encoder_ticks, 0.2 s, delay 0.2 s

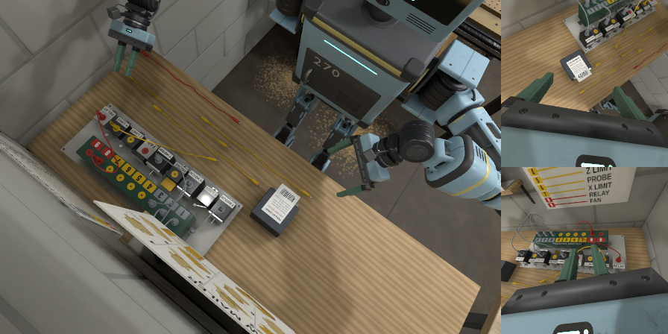R joints 102 93 -84 107 -88 38 -1, 505 -495 308, 82 21 -53, 25 -97 1, 25. L joints 111 60 -75 135 -89 72 -147, 384 153 331, 42 -42 -81, -72 -70 -1, 110. Torso joints 499. Base. Camera 775 92 1140, -30 -14 -94, -60 79 7
3210,3110,1096,3271,1050,2482,2039,25,3316,2729,1199,3584,1031,2872,376,110,499,0,0,2048

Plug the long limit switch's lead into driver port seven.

3193,3041,1114,3341,909,2614,2375,25,3315,2729,1198,3583,1031,2872,376,110,499,0,0,2048
